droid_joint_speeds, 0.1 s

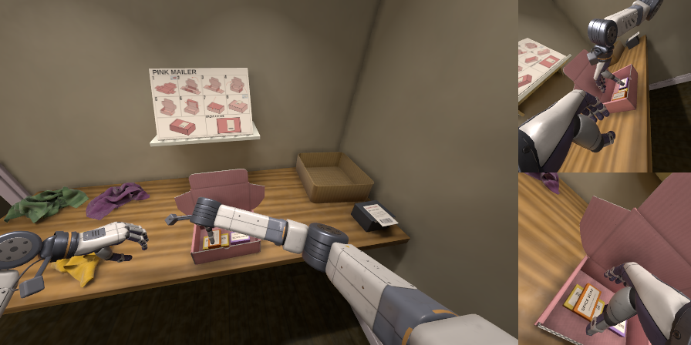R joints 60 3 -71 81 22 -85 66, 599 86 916, 2 -1 -100, 100 3 2, 95, tips 15 -9 124, 21 102 126, 4 102 126, -13 102 121, -27 98 106. L joints 12 44 7 108 87 -80 -44, 495 294 984, 17 -25 -95, -49 82 -30, 30, tips 15 -24 124, 21 -69 126, 4 -70 126, -12 -70 121, -27 -72 109. Torso joints 729. Base. Camera 138 -15 1460, 82 -14 -55, -17 -98 0

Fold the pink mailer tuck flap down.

[0.15, 0.25, 0.01, 0.63, -0.29, -0.24, 0.12, 0.01, 0.000, 0.000, 0.000, 0.000, 0.000, 0.000, 0.000, 0.000, 0.000, 0.000, 0.000, 0.000, 0.000, 0.000, 0.000, 0.49, -0.10, -0.52, -0.39, 0.01, -0.24, -0.33, 0.69, 0.000, 0.000, 0.000, 0.000, 0.000, 0.000, 0.000, 0.000, 0.000, 0.000, 0.000, 0.000, 0.000, 0.000, 0.000, 0.014, 0.000, 0.000, 0.00]
